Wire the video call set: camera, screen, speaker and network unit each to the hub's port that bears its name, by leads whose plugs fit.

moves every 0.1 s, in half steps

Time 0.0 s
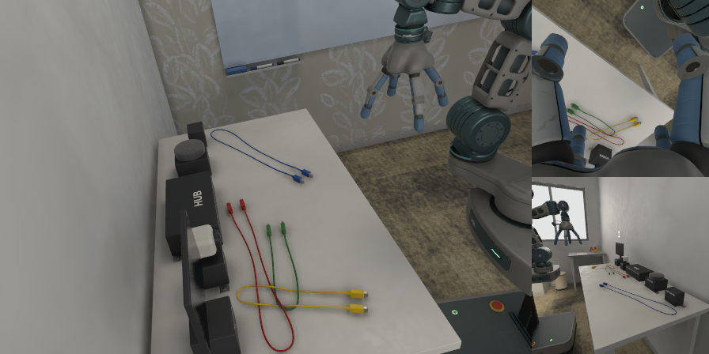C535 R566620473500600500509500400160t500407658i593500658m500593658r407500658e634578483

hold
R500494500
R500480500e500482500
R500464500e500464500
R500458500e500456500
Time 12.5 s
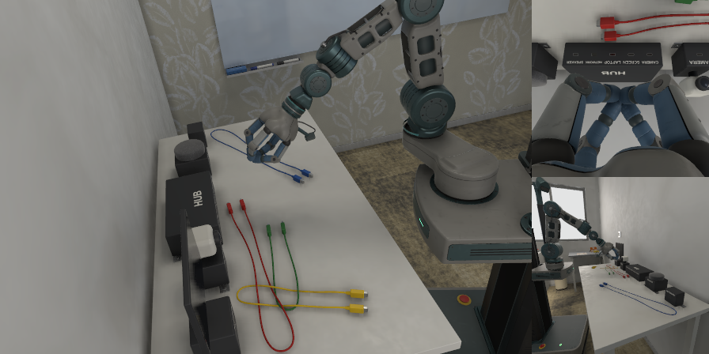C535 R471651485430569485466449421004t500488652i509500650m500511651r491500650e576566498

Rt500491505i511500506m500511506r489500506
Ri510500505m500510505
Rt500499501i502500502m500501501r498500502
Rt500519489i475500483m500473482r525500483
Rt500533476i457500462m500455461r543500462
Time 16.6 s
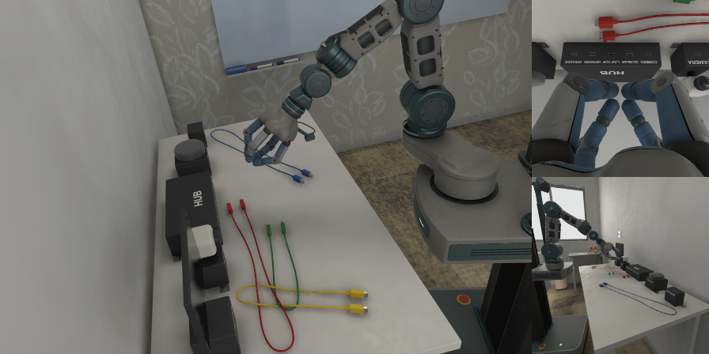C535 R470651483430569484468449420005t500488653i511500651m500512651r489500651e576566497

R499500496t500529476i460500460m500460459r540500460 B500500546
Rt500523482i467500469m500466468r533500469 B500500558
Rt500518487i473500476m500472475r527500477 B500500565
Rt500513492i479500484m500478483r521500484 B500500568
Rt500508495i486500490m500485489r514500490 B500500567
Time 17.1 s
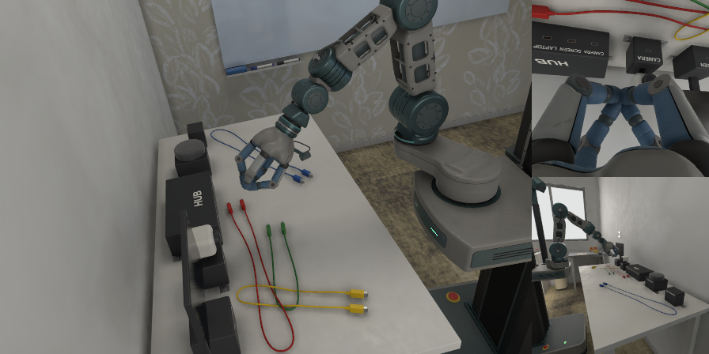C535 R468651449435569469486449415001t500490651i508500650m500510650r492500649e568566487

Rt500502499i493500496m500492495r506500496 B500500562
Rt500497502i501500501m500501500r499500501 B500500552
Rt500492504i509500505m500509504r491500505 B500500539
Rt500492504i510500505m500510505r490500505 B500500524
R500500502t500495503 B500500509
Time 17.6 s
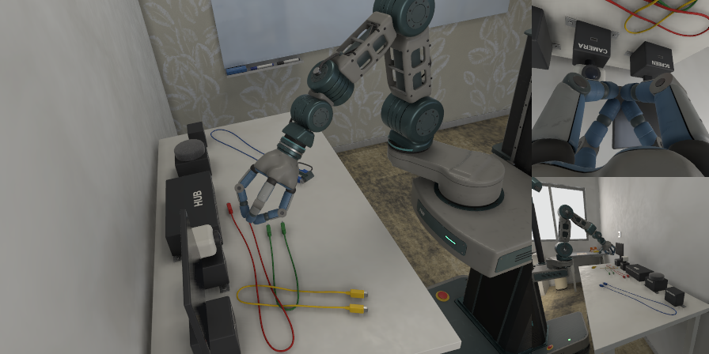C535 R472651423441570458501449414015t500482655i515500654m500517654r485500653e563566478

R499500504t500515492i481500488m500480488r519500488
Rt500530479i459500466m500458466r540500467
Rt500534472i455500454m500454454r545500455
Rt500525480i465500466m500464465r535500466
Rt500519486i471500475m500470474r529500475
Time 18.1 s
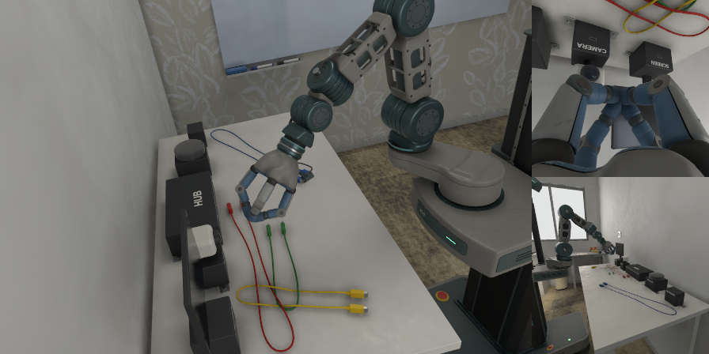C535 R472651423441569458501449414001t500490651i508500649m500510650r492500649e563566478

Rt500514490i477500482m500476481r523500482
Rt500509494i484500488m500483487r516500488
Rt500504497i491500494m500490493r509500494
Rt500499501i499500499m500498499r501500500
Rt500494504i507500504m500506504r493500504
Rt500491504i511500505m500510505r489500505
R500502502500502500500t500493503
R504512509500514500500t500494502i508500503m500507503r492500503
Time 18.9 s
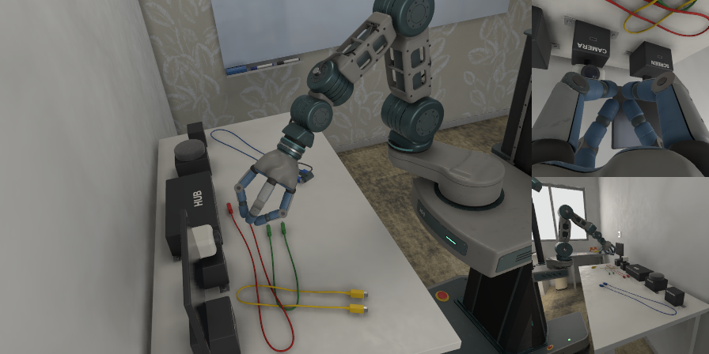C535 R472651424441570459501449414019t500481656i518500654m500519655r482500654e563566478

R510522521500526500500t500493502i509500503m500508502r491500503
R513528528500542500500t500491502i510500503m500510502r490500503
R514528534500552500500t500493501m500508502
R514524534500558500500i504500501m500504501r496500501e493504473
R514520534502558500500t500500499i501500500m500501500e485508464
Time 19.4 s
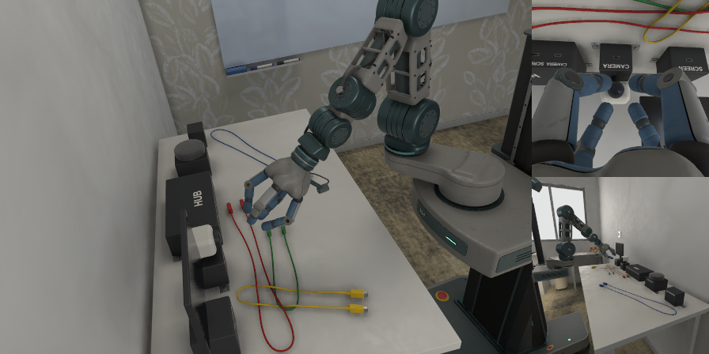C535 R475657431431570479473449418038t500471658i528500657m500529657r472500657e564565474

R514516534502560502500t500501500m500499500e483514448
R511514528500560502500t500501500e480512443
R513514528500560500500i499500500r501500500
R514514530500558500500m500499500
R511514528502558500500
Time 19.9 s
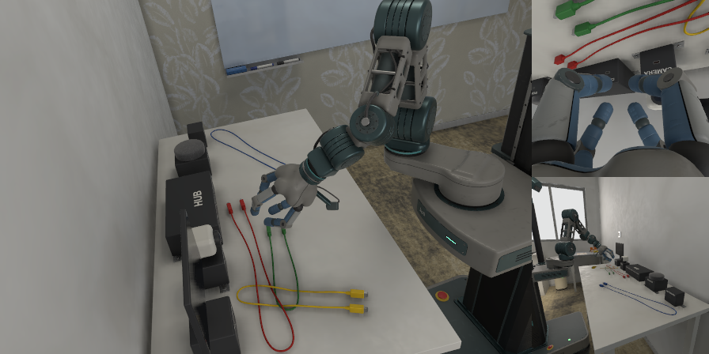C535 R478662441431570521432449447037t500472658i528500657m500528658r472500657e559569460

R511514528502558500500t500501500m500499500r501500500
R511516528500560500500
R512518530500560500500
R512520530502558500500
R512522530502558500500
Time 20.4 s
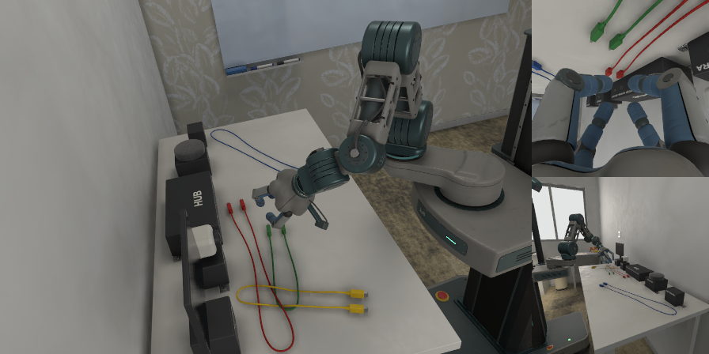C535 R482665449449570551415449486035t500473658i527500657m500527657r473500657e549574445

R512526530500558500500
R510532531500556500500
R509538527500550500500
R506542519500540500500
R504540509500524500500
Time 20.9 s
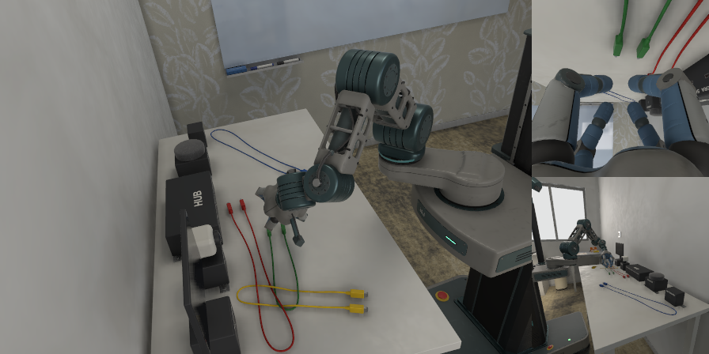C535 R485675458482569570420449530035t500473658i527500657m500527657r473500657e536584435

R501536504
R500522502
hold
hold
hold
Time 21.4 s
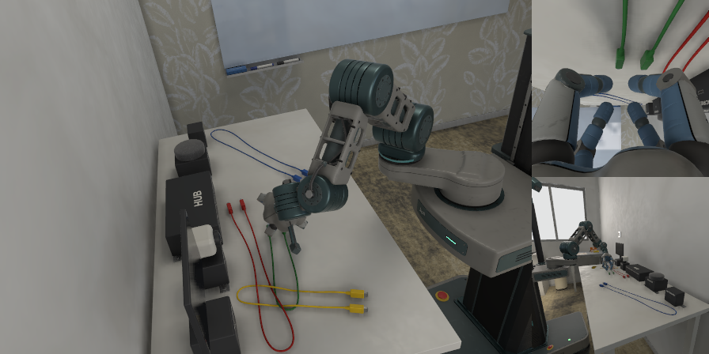C535 R486680458485569570421449534035t500473658i527500657m500527657r473500657e534586434

R500512502500506500500t500502499i497500499m500497499r503500499
R499526506500512500500t500507497i489500496m500489496r510500496
R497534507500516498500t500503499i496500499m500496499r504500499
R499532506500514498500t500507498i489500496m500489496r510500496
R500528502500508500500t500497502i504500502m500504502r496500502
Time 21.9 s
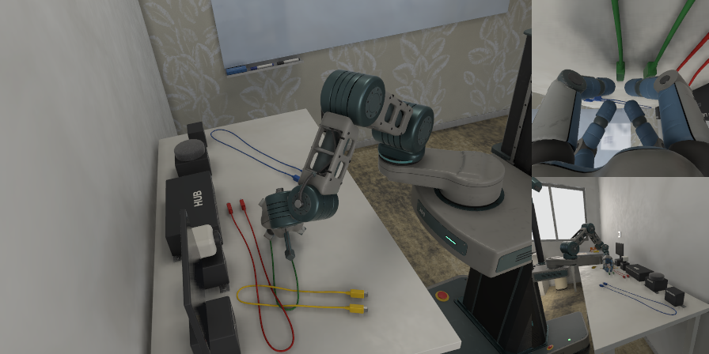C535 R486686460493569572424450541023t500478656i520500655m500520655r480500655e529591432

R500524500t500503499i495500498m500495498r505500498
R500518500t500496502i506500503m500506503r494500503
R500510500
R500504500i506500503
Ri503500501
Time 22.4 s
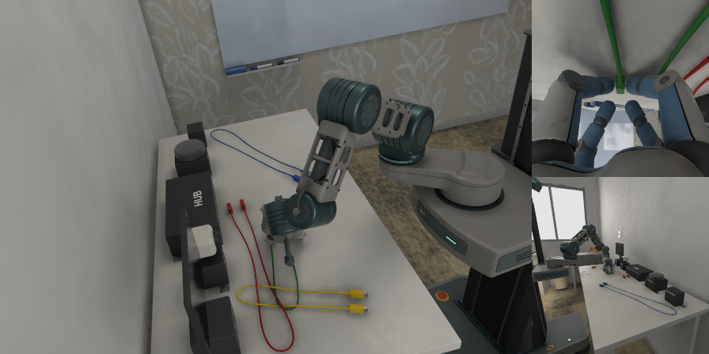C535 R486690460493569572425449542028t500476657i523500657m500523657r477500657e528594431

hold
hold
Rt500505500i495500500m500495500r504500500
hold
Rt500505500i495500500m500495500r505500500
Rt500505500i495500500m500495500r505500500
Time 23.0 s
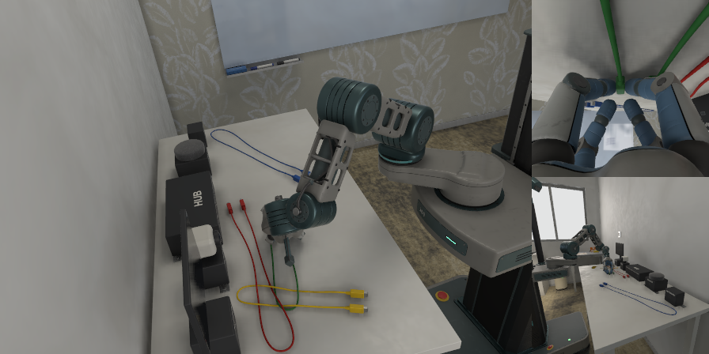C535 R486690460493569572425449542021t500480658i521500658m500520658r479500657e528594431

Rt500503500i497500500m500495500r505500500
Rt500500499i500500499m500495500r505500500
Rt500499499i500500499m500495500r505500500
Rm500495500r505500500
Rm500495500r505500500
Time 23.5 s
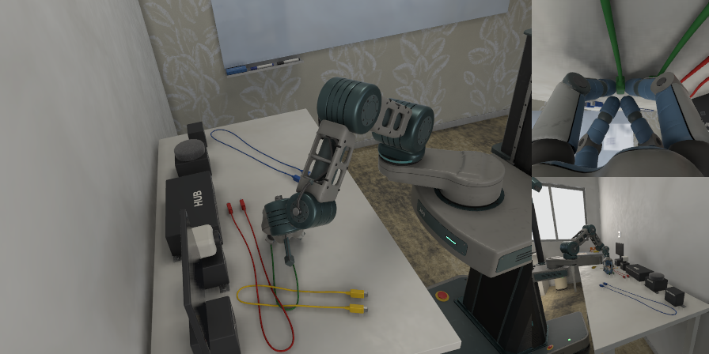C535 R486690460493569572425449542013t500480657i520500658m500512658r487500657e528594431

Rm500494500r505500500
Rm500494500r505500500
Rr506500499
Rt500503499i495500498m500493496r506500497
Rt500509496i486500493m500484490r515500491
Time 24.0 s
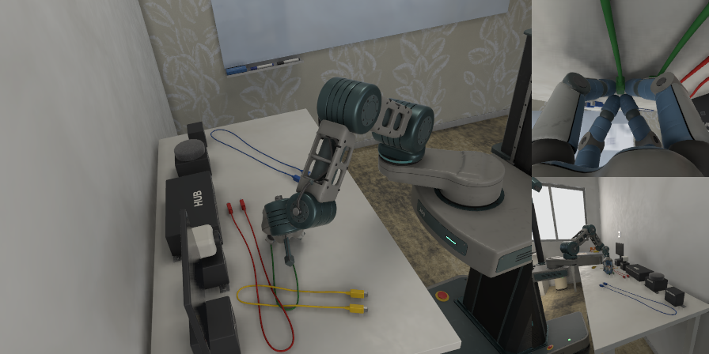C535 R486690460493569572425449542009t500481657i519500657m500510659r489500659e528594431

Rt500514492i478500488m500476483r523500484
Rt500515492i478500487m500475482r524500483
Rt500513493i479500488m500476483
Rm500476484r523500485
hold
R500502500
hold
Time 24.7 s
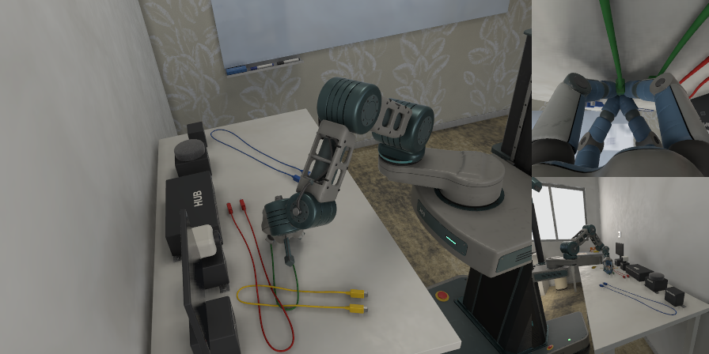C535 R486690460493569572425449542005t500483656i517500656m500508657r491500657e528594431

hold
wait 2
R500496500
R500488500
R500478500
R500466500
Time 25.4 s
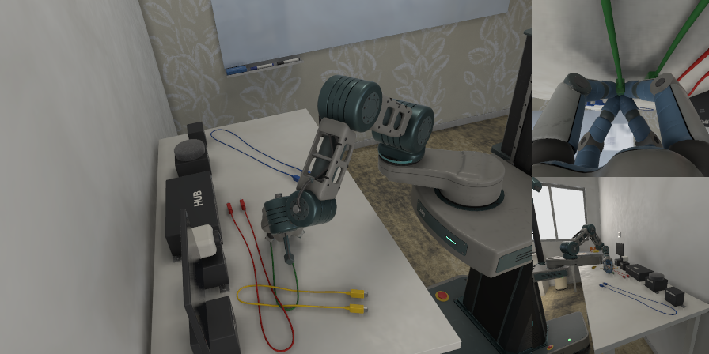C535 R486688460493570572425449542005t500483656i517500656m500508657r491500657e528592431

R500468500
R500482500
hold
hold
hold
hold
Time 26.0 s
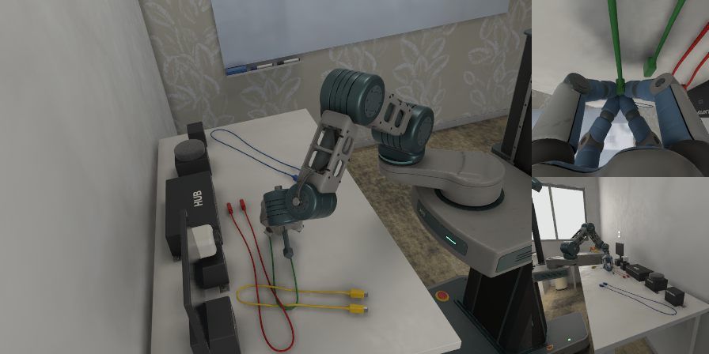C535 R486684460493569572425449542005t500483656i517500656m500508657r491500657e529590432

Re494490491
Re491482485
Re490478479
Re490482479
Re493484481
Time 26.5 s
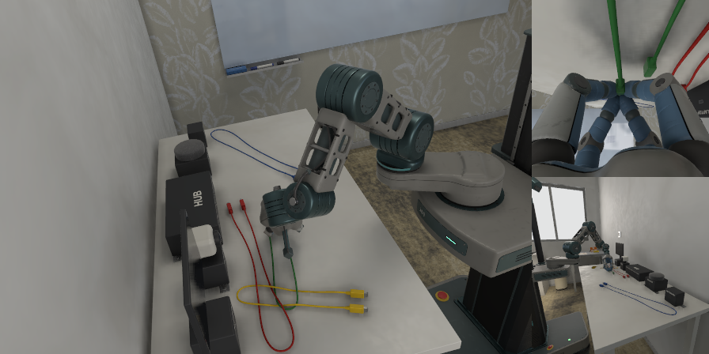C535 R486684460493569572425449542005t500483656i517500656m500508657r491500657e527586428

Re493488481
Re494488481
Re494490479
Re494492479
Re496492478
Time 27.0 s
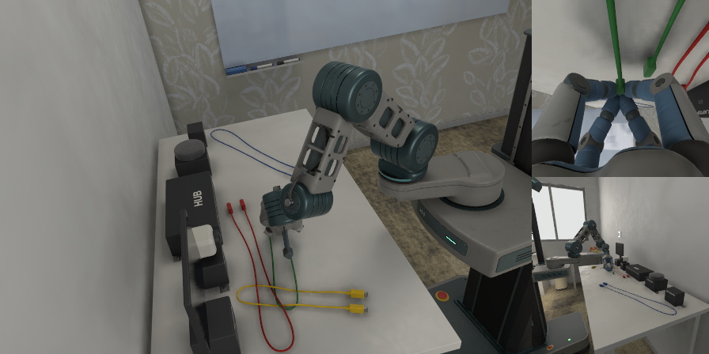C535 R486684460493569572425449542005t500483656i517500656m500508657r491500657e526583423

Re498492478
R502498500e500494480
R509480496500504500500e510488490
R517456495500510500500e525478502
R535442490500520500500
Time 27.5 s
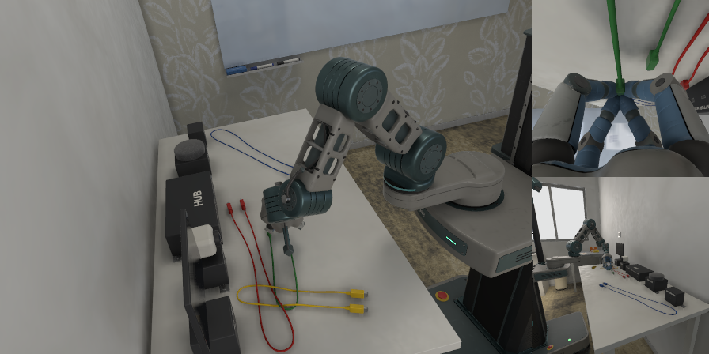C535 R487679459496570572426450545005t500483656i517500656m500508657r491500657e528579420

R556438486500528500500
R573442477502536500500
R584446473502544500500
R591458463502550500500
R598470456500554498500
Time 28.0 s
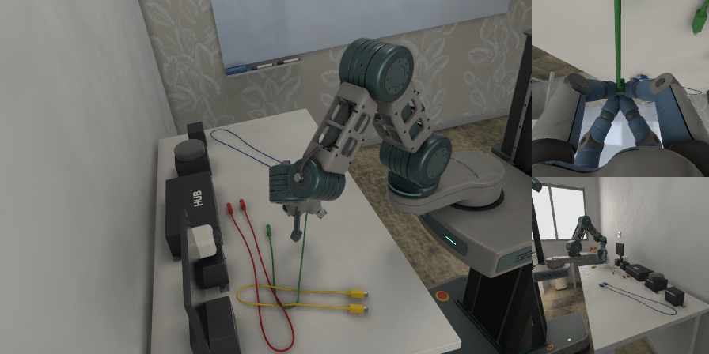C535 R507665452519570569445449567005t500483656i517500656m500508657r491500657e539573420

R600484447500558498500
R601494441502562498500
R595498432502562498500
R588500423500562498500
R578500415500562500500
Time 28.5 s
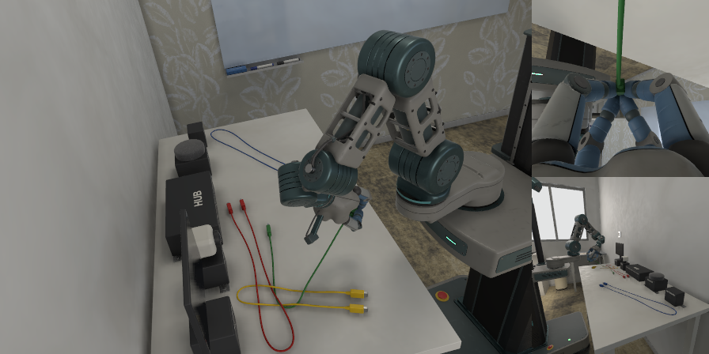C535 R534663435552570550487449585005t500483656i517500656m500508657r491500657e546570417

R569500408500560500500
R554500407500556498500e535498478
R541498409500554498500e529504483
R531502413498550500500e527510483
R526510416498546500500e518520489
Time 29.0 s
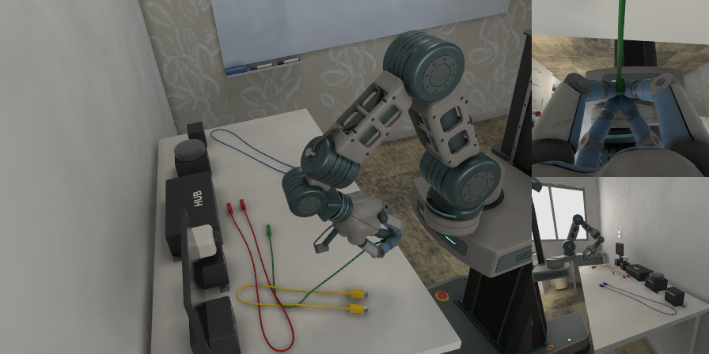C535 R547663410569569520528449581005t500483656i517500656m500508657r491500657e555570411

R525520422498544500500e500528500
R521536437498538500500
R523552449498530498500
R522566462498522498500
R518574474498514500500e476530488
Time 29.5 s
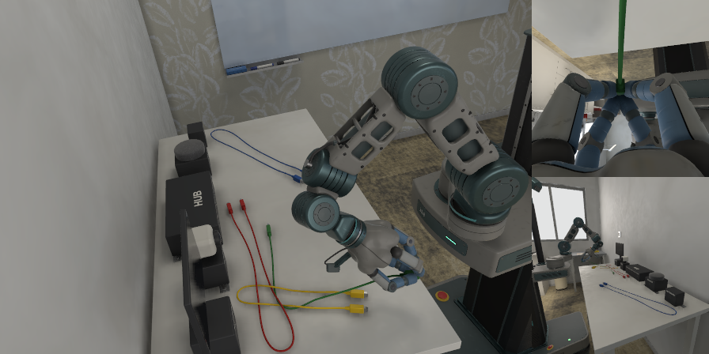C535 R554674394572569499550449570005t500483656i517500656m500508657r491500657e552577409

R512568488e479530487
R509558496e482526489
R504546499500502502500
R502536500
R500524500
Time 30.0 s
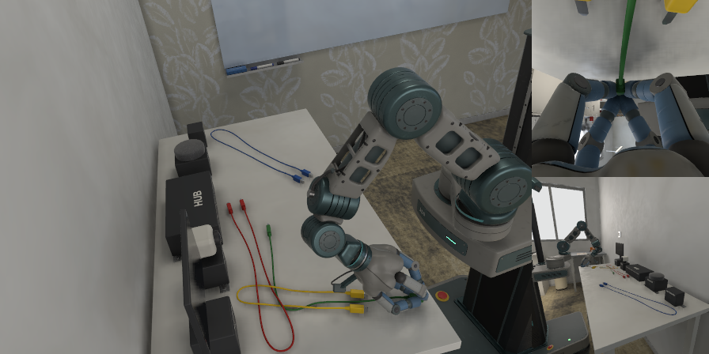C535 R556688392572569496553449568005t500483656i517500656m500508657r491500657e546584407

R500512500
R500504500
hold
hold
R500502500t500511495i481499490m500478486r521500487
R500504500t500505498i491500496m500490495r510500495
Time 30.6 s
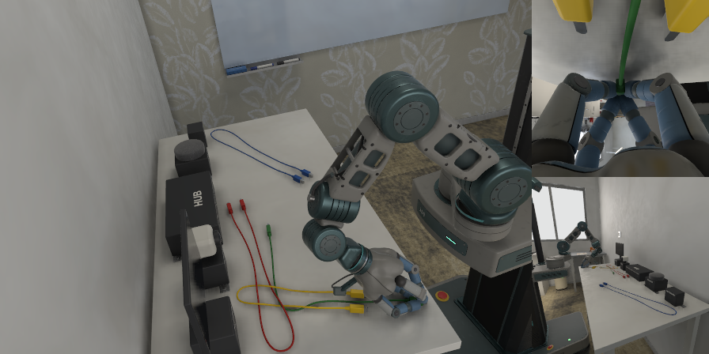C535 R556690392572570496553449568005t500483656i517500656m500508657r491500657e545585407

Rt500499500i501500500m500501500r499500500
Rt500498500i503500500m500503500r498500500
R500502500t500496499i504500499m500504499r496500499
R500500500t500488500i512500500m500518499r484500499
R500490500t500485501i514500501
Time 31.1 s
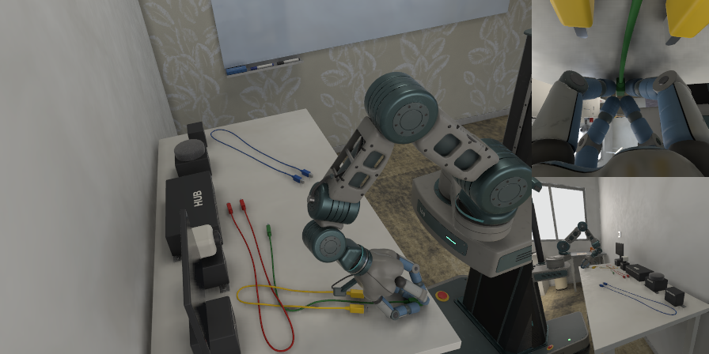C535 R556691392572569496553449568014t500479656i521500656m500512658r486500657e545585406

R500478502t500490501i511500501
R498464502500498500500t500495501i504500501
R488452502500496498500t500503500i497500500
R457454510500492498500
R422466518500488500500t500504500i497500500
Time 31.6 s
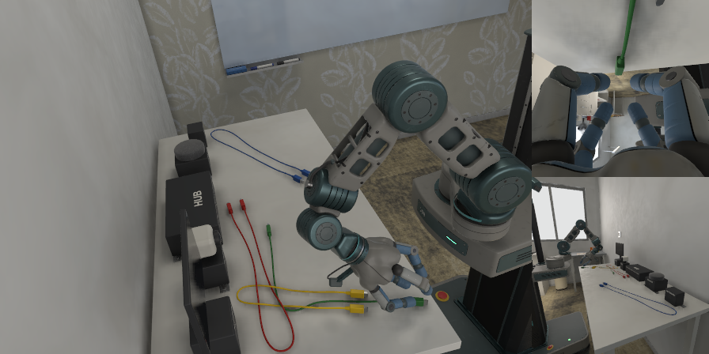C535 R552681393572570498551449570040t500470657i530500657m500528657r472500657e548581408

R403478524500486500500
R401488524500486498500
R411496522500490498500
R426500517500494500500
R452506513500496500500
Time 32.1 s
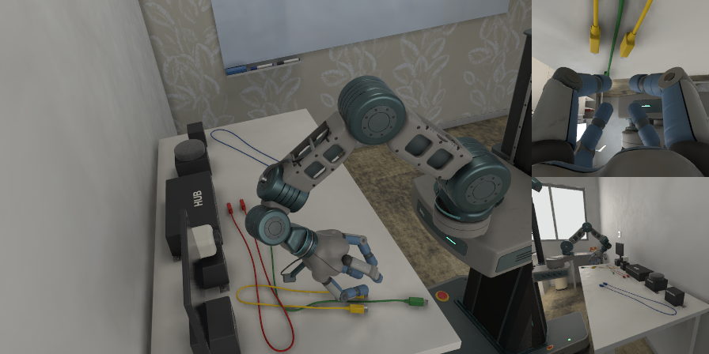C535 R530678398572569505544449574038t500472657i529500657m500529657r472500657e533588411

R473512507
R488510502
hold
hold
hold
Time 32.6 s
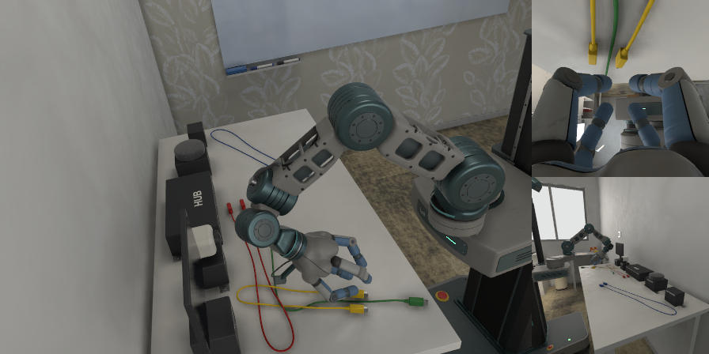C535 R525679400572569506543449575038t500472657i529500657m500529657r472500657e529590412

R510516500t500504500i496500500m500495500r504500500
R519532503500498502500
R516536501500496502500i496500500
R506530501t500501500i499500500r501500500
R500526500500496500500t500503499i494500498m500494498r506500498
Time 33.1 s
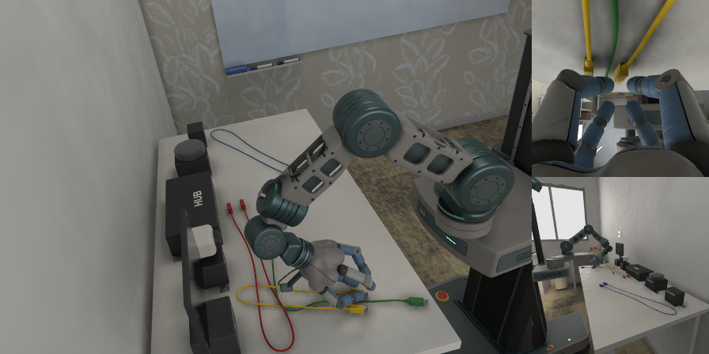C535 R528687400572569507542449575029t500476657i525500657m500524657r476500657e531592409

R500520500500496500500t500501500i498500499m500498499r501500499e502514489
R501514506500492502500t500503499i494500498m500494498r506500498e505508485
R501510516500488502500t500503499i491500497m500491497r509500497
R501510526502482500500t500503499i490500496m500490496r510500496
R500508535502478500500t500504499
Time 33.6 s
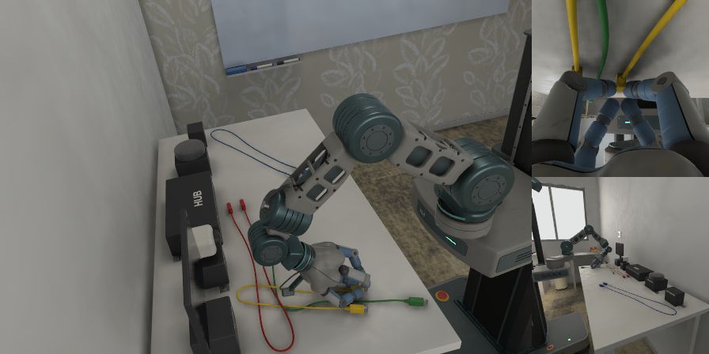C535 R528690404570570515533450580013t500481655i517500654m500513653r486500653e531593406

R497504541502476500500i496500498
R496502543502476500500t500503499i498500500m500499500r501500500
R493502540502474500500t500502499i499499500m500501501r499500501
R492500534502476500500t500501500i501499501m500503502r497500502
R495496519502486500500t500499500i502499501m500505502r495500502
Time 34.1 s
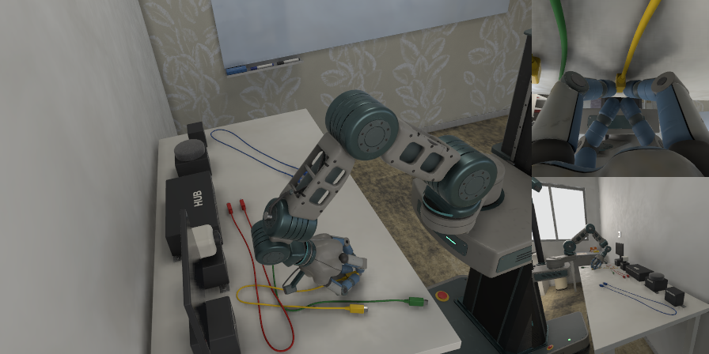C535 R526690414566569529516449585013t500481656i518500655m500513654r486500654e528590404

R499490504t500499501i503499501m500505502r495500502
R502478498500498502500t500499501i502499501m500505502r495500502
R499466496i501499500m500502501r498500501
R491458494500506500500i499500500r499500501
R480458489500510498500m500502501r499500501
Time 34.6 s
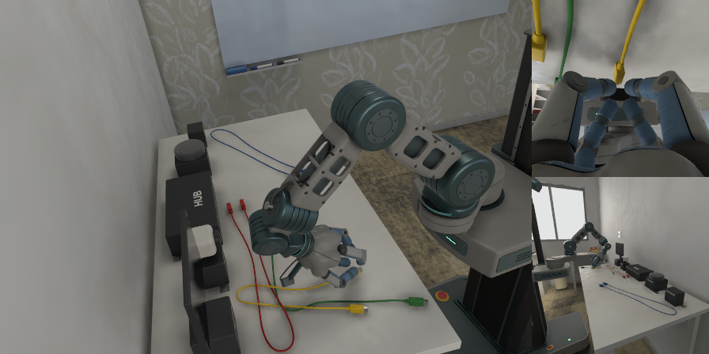C535 R525683414565570529517449585019t500479657i521500656m500518656r481500656e531586405

R484474493500508498500t500498501i502500501m500505502r496500502
hold
hold
R500500500
R500500500500502500500t500505500i496500500m500495500r505500500
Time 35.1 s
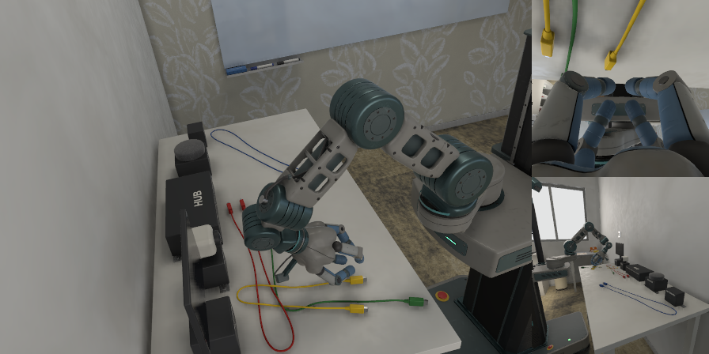C535 R523680413567570527519449584026t500478658i522500657m500522658r478500657e531586405

R503506495500510500500r505500500
R506512491500520500500t500505500i496500500m500495500r505500500
R508516486500524500500t500502499m500498499r502500499
R508516486500526500500t500504498i494500498m500493497r507500497
R508516488500526500500t500502499i499500499m500497499r502500499
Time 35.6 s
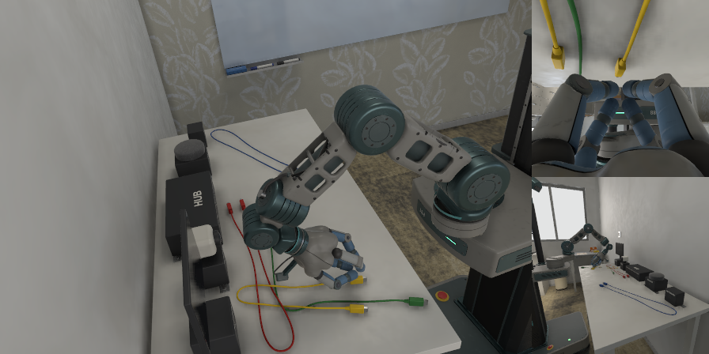C535 R525683409571569514535449579011t500485656i516500656m500515656r485500656e532589407

R506516491500526500500t500504499i495500498m500494498r506500498
R503516495500524500500t500505498i492500496m500492496r508500496
R502514500500522500500t500506497i491500495m500491495r509500495
R500514502500516500500t500496501i503500502m500505502r496500502
R500512502t500495502
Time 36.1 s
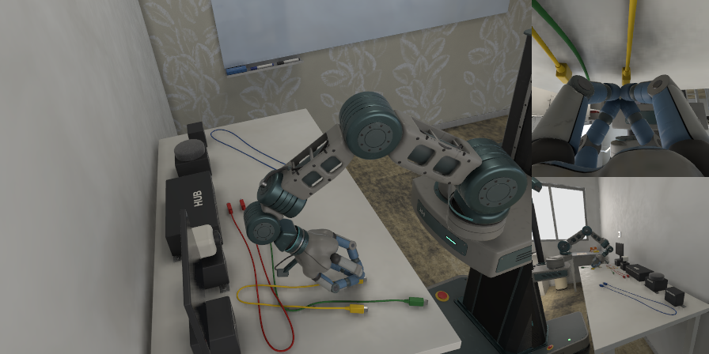C535 R526687408572569502548449571004t500488655i512500654m500511655r488500655e534595412

R499508506i504500503r495500503
R500502512
R501502514i504500503m500501501
R501504514i505500503
R501508514i507500503
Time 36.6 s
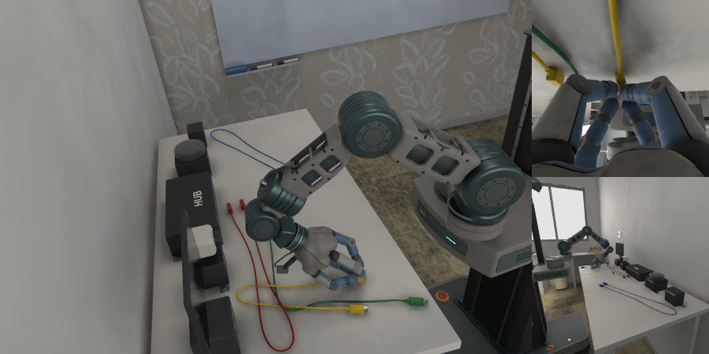C535 R526688411572569501549449571014t500484657i511500655m500517658r484500657e533595413

R501510516i508500504
R501510514i510500505
R499508508502498502500i509500504
R500504500516498501500t500498502
R501502494531500501500t500497502i499500499
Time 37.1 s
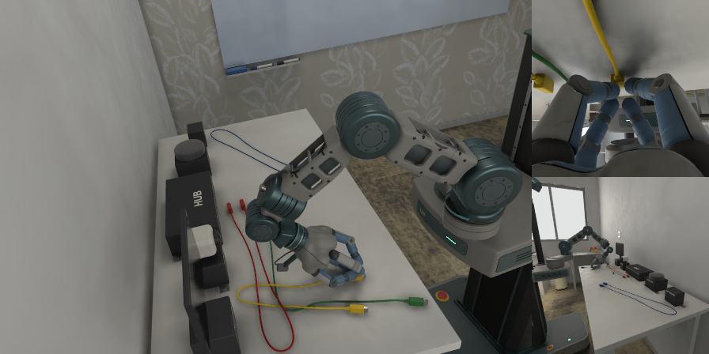C535 R526689414572569506549444567011t500486656i521500660m500517658r484500657e532595412

R502502489536500500500i496500498
R503500491536500500500t500495503
R501500496524498500500i497500499
R502502498510498500500t500494503
hold
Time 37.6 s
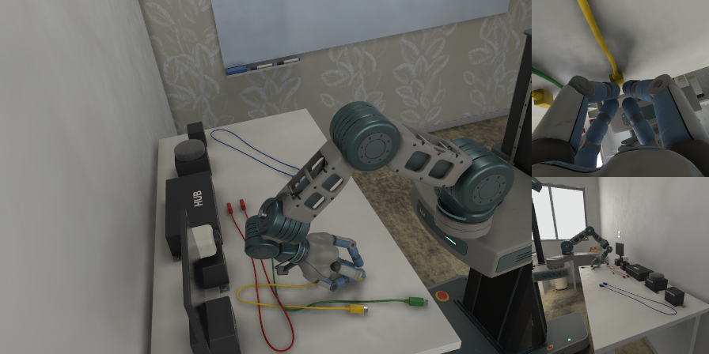C535 R526688412572567520549432554011t500486657i517500658m500517658r484500657e530595404

Rt500493503
Rt500501502i494500500m500495500r505500500
R500506500t500503501
R500510500t500504501i494500500m500495500r505500500
R498508502492500499500t500505500i494500499m500494500r505500500
R501504504484500499500t500504500i493500499m500494499r506500499
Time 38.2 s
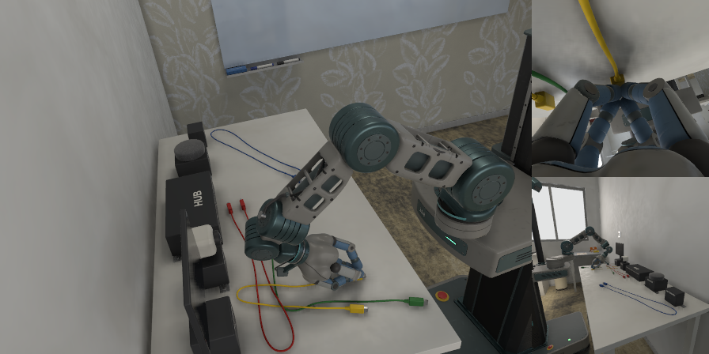C535 R526689412572567519549432555002t500491657i513500659m500512658r487500658e529596404

R501504506474500501500m500493499r507500499
R501506506465500500500t500504498i493500497m500494497r507500497
R501506508461500499500t500508496i488500494m500489494r512500494e521516547
R501506508464500500500t500512494i484500491m500484491r517500491
R501506506478500500500
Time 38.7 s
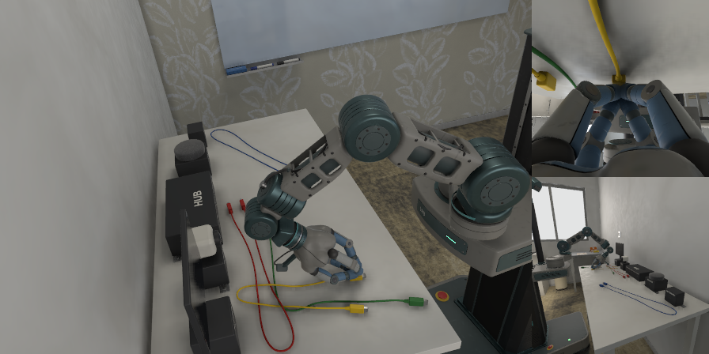C535 R525689414572569499549451572000t500491658i510500659m500510658r489500659e534597414

R500506502490500500500t500511494r516500491
hold
hold
R501502494508498501500i485500492
R499500486516494501500t500504496i492500494m500493494r508500494
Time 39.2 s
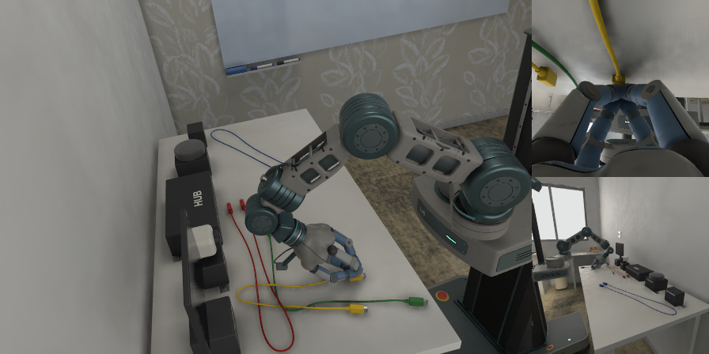C535 R525689414572569496548453574000t500491658i510500658m500510658r489500659e534598415

R501500482527494501500t500492499i505500498m500506498r495500498
R501500486535498502500t500483499i515500499m500515499r486500499
R504500487537500501500t500484500m500515500r486500499
R504500487537498501500t500488501i513500501r489500500
R504502489531498501500t500496500i509500501r495500500
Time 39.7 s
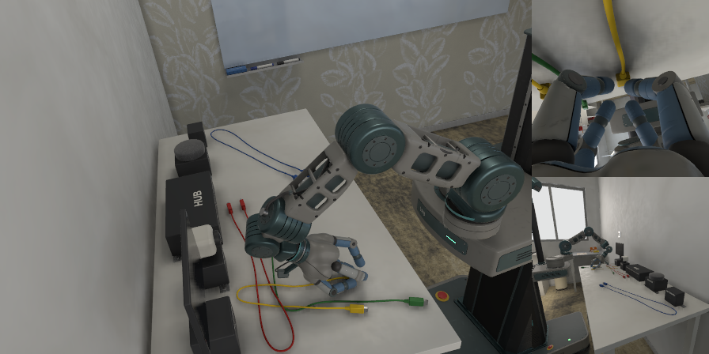C535 R526689410571567519548433558030t500475657i522500657m500524657r476500657e531597402

R503502493520498500500i507500501
R502502502504500501500i506500501
R500502510490500500500
R499502514480500500500i499500500
R496502513475500498500t500500501
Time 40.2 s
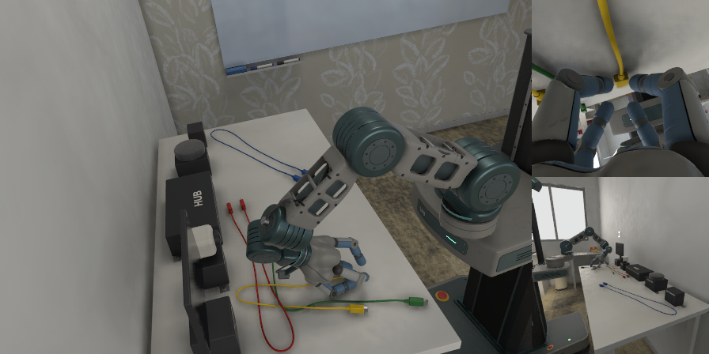C535 R526689411571567522548432555032t500474657i529500658m500526657r474500657e531597402

R497504509471500499500i497500500
R497504509469500497500
R497504509473500499500t500498501
R499504508480500500500
R501504504
